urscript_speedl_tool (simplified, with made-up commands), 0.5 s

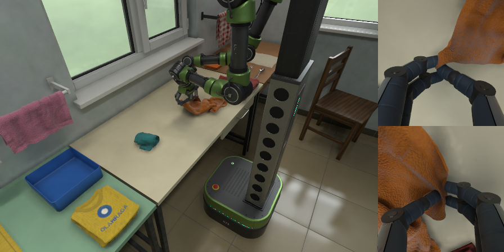R 0 785 1292, -10 99 7, -53 -11 84, 3, tips 0 -9 142, 12 11 145, -12 12 145. L -62 718 1127, -28 94 20, 96 25 15, 0, tips 0 3 141, 12 -8 145, -12 -2 143. Base. Camera 979, -2 62 78, 100 3 0

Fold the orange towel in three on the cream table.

right: speedl(in_tool([-0.031, 0.019, -0.066, -0.21, 0.12, 0.22]), a=5)
right: rq_move(255)
right: set_thumb([0.000, 0.000, 0.000])
right: set_index([0.000, 0.000, 0.000])
right: set_middle([0.000, 0.000, 0.000])
left: speedl(in_tool([0.016, -0.022, -0.002, 0.05, 0.05, 0.00]), a=5)
left: rq_move(255)
left: set_thumb([0.000, 0.000, 0.000])
left: set_index([0.000, 0.000, 0.000])
left: set_middle([0.000, 0.000, 0.000])
set_base([0.000, 0.000, 0.000])
